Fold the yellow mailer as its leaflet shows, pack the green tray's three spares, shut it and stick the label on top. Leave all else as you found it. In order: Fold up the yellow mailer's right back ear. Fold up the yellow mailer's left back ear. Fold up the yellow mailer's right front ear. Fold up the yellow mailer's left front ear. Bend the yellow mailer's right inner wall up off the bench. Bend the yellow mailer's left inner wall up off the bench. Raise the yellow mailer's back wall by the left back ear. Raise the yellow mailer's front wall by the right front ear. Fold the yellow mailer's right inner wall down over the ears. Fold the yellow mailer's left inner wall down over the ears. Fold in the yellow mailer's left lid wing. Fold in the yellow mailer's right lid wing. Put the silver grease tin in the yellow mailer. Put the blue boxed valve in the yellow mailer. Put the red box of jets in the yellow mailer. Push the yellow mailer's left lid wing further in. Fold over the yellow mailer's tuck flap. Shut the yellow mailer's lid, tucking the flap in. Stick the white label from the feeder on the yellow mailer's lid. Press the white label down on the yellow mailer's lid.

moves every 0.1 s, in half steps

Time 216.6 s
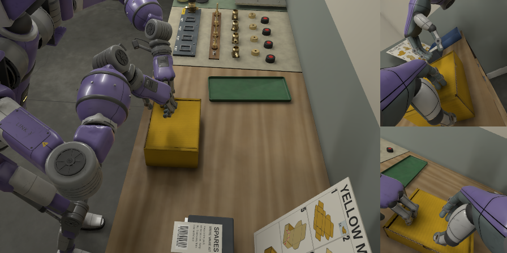C545 R480667433498597524600503493032t515523625i521570625m504570625r488570622e445634350 L480683464506597475482526595060t515490624i523415625m506416625r490460566e433628558

R545494414493502482500t500501500i500499500m500499500
R547496410493502480500
R549496409493502480500e439490443
R547496410491502479500e441488449
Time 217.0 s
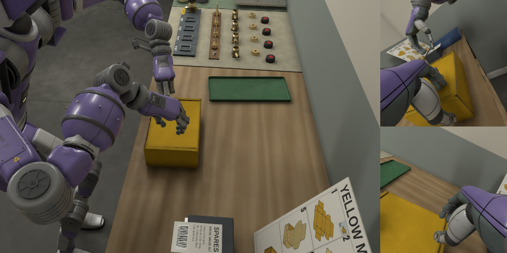C545 R490665414512597519599489492029t515525624i521569625m504569625r488570622e433633337 L480683464506597475482526595060t515490624i523415625m506416625r490460566e433628558

R547496408491502479500e438490453 Lm500499502
R539500406493504478500
R527504401491504477500
R511508400491504475500
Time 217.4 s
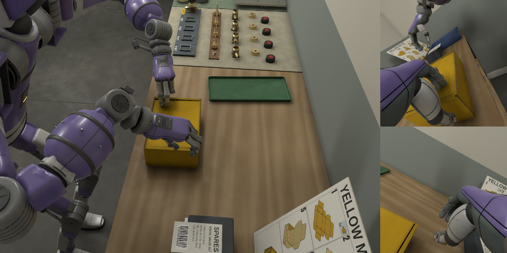C545 R499665394528595512596473491030t515524625i521569625m504569625r488570622e418632327 L480683464506596474482526595060t515490624i523415625m506416625r490460566e433628558

R495514400491504473500
R479520403491504473500
R467522408491504475500
R457526412491502475500
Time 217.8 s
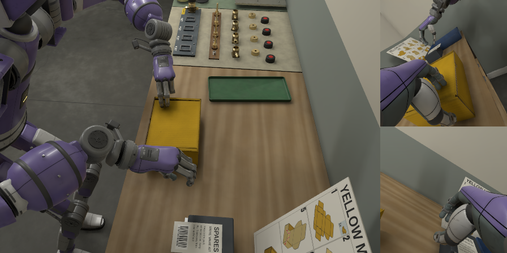C545 R495668372547588505588454491030t515524625i521569625m504569625r488570622e397629320 L480683464506596474482526595060t515490624i523415625m506416625r490460566e433628558

R453526413489502475500
R449528411489504475500
R451526415491504477500
R458524424493502480500 Lm500498501
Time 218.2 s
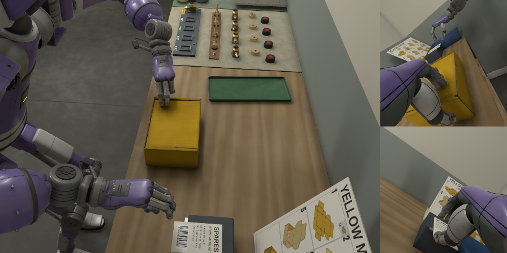C545 R486673355560580498580440493030t515524625i521569625m504569625r488570622e378620319 L480683464506596474482526595060t515490624i523415625m506416625r490460566e433628558

R467518440495502484500
R480512463497500490500e478496503
R493506486498500496500
hold
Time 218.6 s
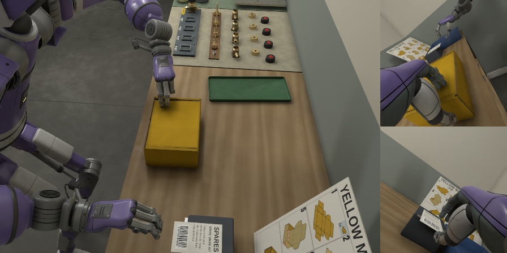C545 R480676344568573495573432495030t515524625i521569625m504569625r488570622e373618319 L480684464506597475482526595060t515490624i523415625m506415625r490460566e433628558

hold
Lm500499502
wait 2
R504500500
hold
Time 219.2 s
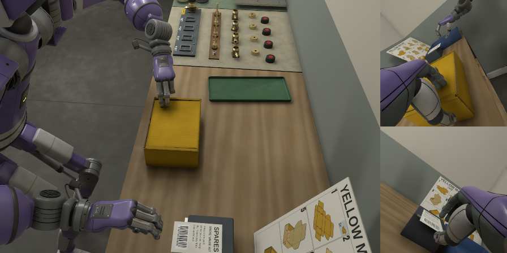C545 R480676345568573495573432495030t515524625i521569625m504569625r488570622e373618319 L480684464506597475482526595060t515490624i523415625m506415625r490460566e433628558

R504500498
hold
hold
R520510499
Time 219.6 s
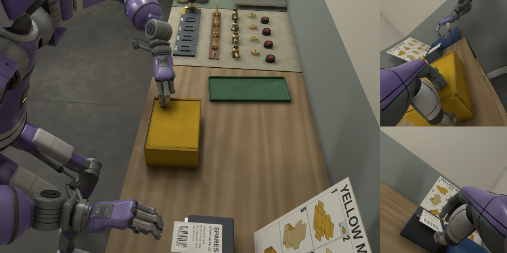C545 R481676344568573495573432495030t515524625i521569625m504569625r488570622e373618319 L480684464506597475482526595060t515490624i523415625m506415625r490460566e433628558

R540522496 Lm500499502
R552532495
R552534495
R542530496 Lm500499502
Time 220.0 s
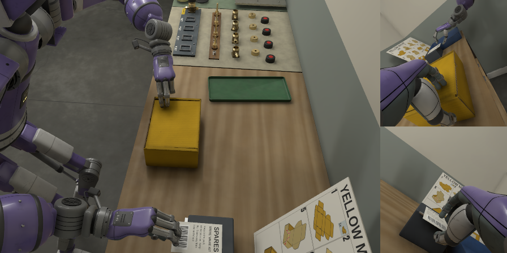C545 R491682343568573495573432495030t515524625i521569625m504569625r488570622e382625319 L480684464506597475482526595060t515490624i523415625m506416625r490460566e433628558

R532522498
R528512498 L500514500
R524504497
R514502499
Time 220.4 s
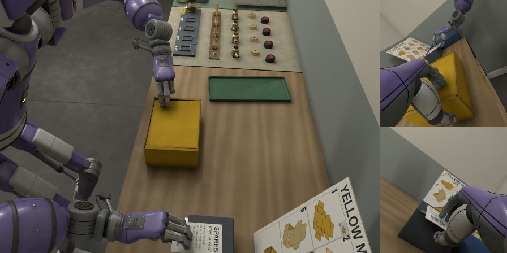C545 R497685343568573495573432495030t515524625i521569625m504569625r488570622e387628319 L480683464506597475482526595060t515490624i523415625m506416625r490460566e433628558

hold
hold
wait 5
Rt500505500i500495500m500495500r500494500
R502500498 Lm500498502
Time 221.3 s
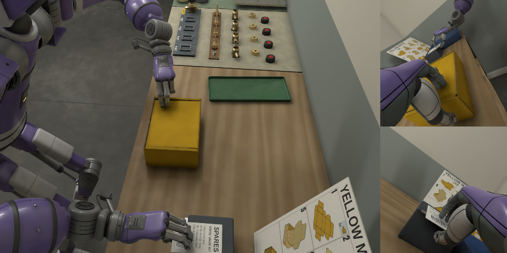C545 R497685343568573495573432495026t515526625i521567625m504567625r488567622e388629319 L480683464506597475482526595060t515490624i523415625m506416625r490460566e433628558

R502498498t500506500i500495500r500494500
Rt500505500i500495500m500495500r500494500
R502498500t500505500i500495500m500495500r500494500
R502496500t500505500i500495500m500495500r500494500
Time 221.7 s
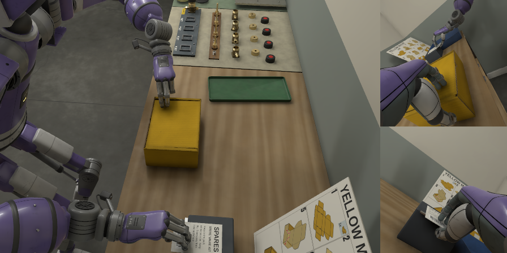C545 R497684343568573495573432495013t516533625i521561625m504561625r488560622e388628319 L480683464506597475482526595060t515490624i523415625m506416625r490460566e433628558

Rt499505500i500495500m500495500r500494500
R500498500t499505500i500495500m500495500r500494500
R500498500t500505500i500495500m500495500r500494500
R500498500t500501499i499498499m500499499
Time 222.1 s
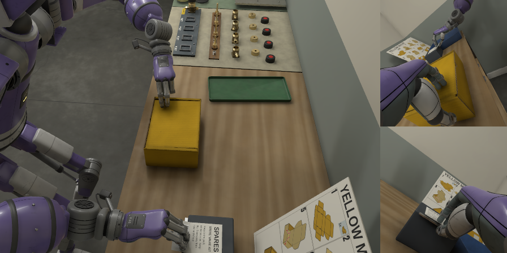C545 R497683343568573495573432495005t515537625i522557626m504557626r487554623e387628319 L480683464506597475482526595060t515490624i523415625m506415625r490460566e433628558

Rt501507497i499496498m500498498r500497499
Rt501507497
Rt501507498i500496499m500498499r500497498
Ri500495499m500498500r501496498
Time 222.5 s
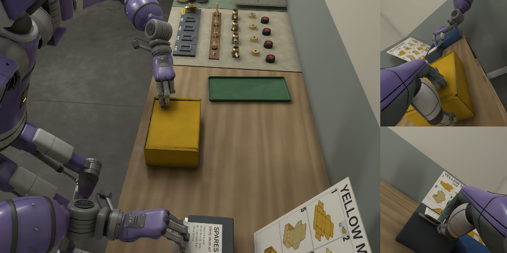C545 R497683343568573495573432495000t515541623i521556625m504556625r487554622e387628319 L480683464506597475482526595060t515490624i523415625m507415625r490460566e433628558

R502500500500500500500t500506498i500494498m500497499
R508492498t500507498 Lm499498502
R516482499t500508498i499493498m500497499
R522470497t501509497i499494498
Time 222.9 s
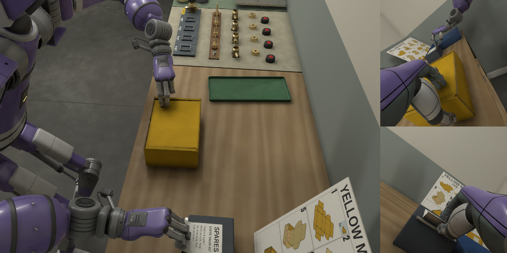C545 R498681343568574495573432495000t515539624i521552624m504553624r488551621e387628319 L480683464506597475482526595060t515490624i523415625m506415625r490460566e433628558

R528460498t501512496
R528456498t501511496i500495498m500498499r500501500
R528450498t501511496i500492497m500497499r500501500
R528450498t501510496m500496498
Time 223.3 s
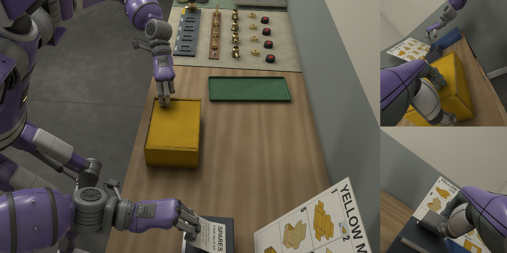C545 R504670342568573495573432495000t515542623i521553625m504554625r488551621e388627319 L480683464506597475482526595060t515490624i523415625m506415625r490460566e433628558

R522444499t501511496i499491496 Lm500499502
R510438505t501513495m500495498
R497436512
R490456540
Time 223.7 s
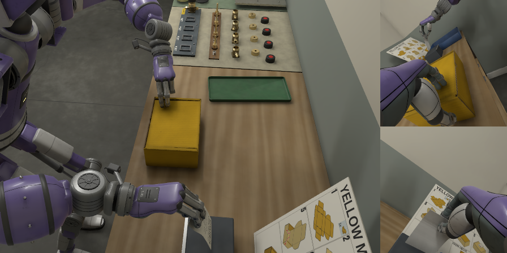C545 R505657344568573495573432495000t515542623i520552624m504553624r488551621e387624319 L480683464506597475482526595060t515490624i523415625m506416625r490460566e433628558

R488478571
R489494594502500500500 Lm501498502
R488500604502502500500
R486502611502502500500e562522509
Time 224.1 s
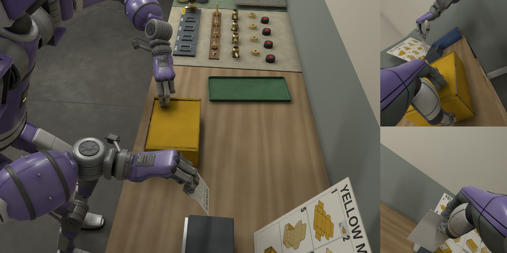C545 R502656365568573495573432493000t515542623i520552624m504553624r488551621e393627319 L480683464506597475482526595060t515490624i523415625m506416625r490460566e433628558

R486500609502502500500e573524516
R486498609502502498500e583528523
R486502611504500500500
R490500612
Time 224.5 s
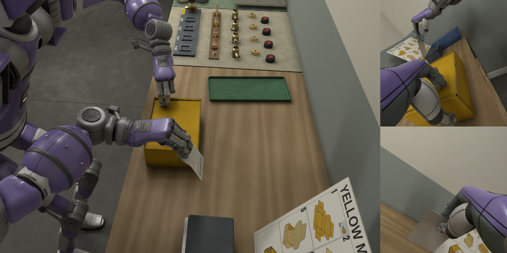C545 R498656389568573496573432491000t515542623i520552624m504553624r488551621e410633324 L480683464506597475482526595060t515490624i523415625m507415625r490460566e433628558

R492500610502502500500
R490500612e610540576
R486500609502502500500t501512495m501495497e603534586 Lm500498502
R482498611502502500500e599532600
